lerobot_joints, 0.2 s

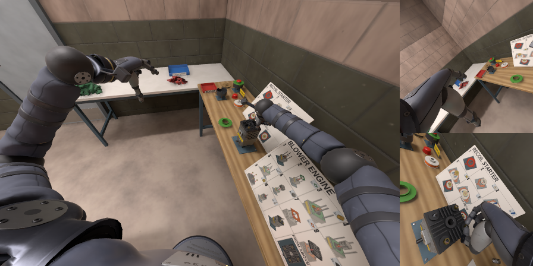R joints 74 13 -81 51 39 -72 74, 743 -148 1031, 1 0 -100, 87 -49 1, 0, tips 16 36 106, 19 56 108, 7 45 63, -10 43 56, -22 42 51. L joints 37 66 -3 128 57 -77 33, 519 330 1325, 46 -4 -88, -88 8 -47, 96, tips 15 13 123, 24 -106 124, 6 -106 126, -10 -40 66, -22 -39 60. Torso joints 843. Base. Camera 128 22 1555, 66 19 -73, 27 -96 0
{"right_j1.pos": 74.4, "right_j2.pos": 13.0, "right_j3.pos": -80.6, "right_j4.pos": 50.5, "right_j5.pos": 38.8, "right_j6.pos": -71.6, "right_j7.pos": 73.9, "right_grip.pos": 0, "right_thumb_x.pos": 16.4, "right_thumb_y.pos": 35.8, "right_thumb_z.pos": 105.9, "right_index_x.pos": 18.6, "right_index_y.pos": 56.4, "right_index_z.pos": 108.1, "right_middle_x.pos": 6.6, "right_middle_y.pos": 45.5, "right_middle_z.pos": 62.6, "right_ring_x.pos": -10.0, "right_ring_y.pos": 43.4, "right_ring_z.pos": 55.6, "right_little_x.pos": -21.9, "right_little_y.pos": 41.8, "right_little_z.pos": 51.1, "left_j1.pos": 36.9, "left_j2.pos": 66.1, "left_j3.pos": -2.9, "left_j4.pos": 127.9, "left_j5.pos": 56.7, "left_j6.pos": -76.8, "left_j7.pos": 33.2, "left_grip.pos": 100, "left_thumb_x.pos": 14.8, "left_thumb_y.pos": 12.7, "left_thumb_z.pos": 122.8, "left_index_x.pos": 23.9, "left_index_y.pos": -106.0, "left_index_z.pos": 124.2, "left_middle_x.pos": 6.5, "left_middle_y.pos": -105.9, "left_middle_z.pos": 125.7, "left_ring_x.pos": -9.7, "left_ring_y.pos": -40.2, "left_ring_z.pos": 66.1, "left_little_x.pos": -21.6, "left_little_y.pos": -39.0, "left_little_z.pos": 59.6, "t1.pos": 843.4, "forward.pos": 0.0, "left.pos": 0.0, "turn_left.pos": 0.0}

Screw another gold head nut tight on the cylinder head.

{"right_j1.pos": 74.4, "right_j2.pos": 12.2, "right_j3.pos": -80.4, "right_j4.pos": 50.0, "right_j5.pos": 38.1, "right_j6.pos": -74.0, "right_j7.pos": 76.8, "right_grip.pos": 0, "right_thumb_x.pos": 20.0, "right_thumb_y.pos": 51.7, "right_thumb_z.pos": 96.1, "right_index_x.pos": 22.9, "right_index_y.pos": 39.4, "right_index_z.pos": 96.4, "right_middle_x.pos": 6.6, "right_middle_y.pos": 45.5, "right_middle_z.pos": 62.5, "right_ring_x.pos": -10.3, "right_ring_y.pos": 42.8, "right_ring_z.pos": 55.5, "right_little_x.pos": -21.5, "right_little_y.pos": 41.8, "right_little_z.pos": 51.3, "left_j1.pos": 36.7, "left_j2.pos": 66.3, "left_j3.pos": -2.6, "left_j4.pos": 128.1, "left_j5.pos": 56.9, "left_j6.pos": -76.8, "left_j7.pos": 33.3, "left_grip.pos": 100, "left_thumb_x.pos": 14.8, "left_thumb_y.pos": 12.8, "left_thumb_z.pos": 123.1, "left_index_x.pos": 23.8, "left_index_y.pos": -106.3, "left_index_z.pos": 124.2, "left_middle_x.pos": 6.4, "left_middle_y.pos": -105.7, "left_middle_z.pos": 125.6, "left_ring_x.pos": -9.8, "left_ring_y.pos": -40.3, "left_ring_z.pos": 65.4, "left_little_x.pos": -20.6, "left_little_y.pos": -39.1, "left_little_z.pos": 59.1, "t1.pos": 843.4, "forward.pos": 0.0, "left.pos": 0.0, "turn_left.pos": 0.0}
